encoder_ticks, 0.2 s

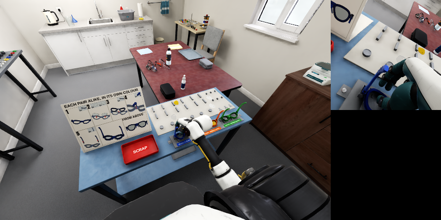R joints -5 21 111 26 -66 10, 428 -282 48, 1 19 -98, 100 1 1, 16, tips 15 32 125, 24 62 125, 6 63 126, -10 40 66, -21 39 60. Torso joints 462. Base. Head -23 47. Camera 63 -35 714, 63 -26 -73, -39 -92 0
1993,2284,3306,2344,1299,2163,16,15,32,125,24,62,125,6,63,126,-10,40,66,-21,39,60,462,0,0,2048,1787,2584

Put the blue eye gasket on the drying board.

1992,2282,3303,2343,1302,2161,16,15,31,125,24,62,125,6,62,126,-10,40,65,-22,39,59,462,0,0,2048,1787,2584
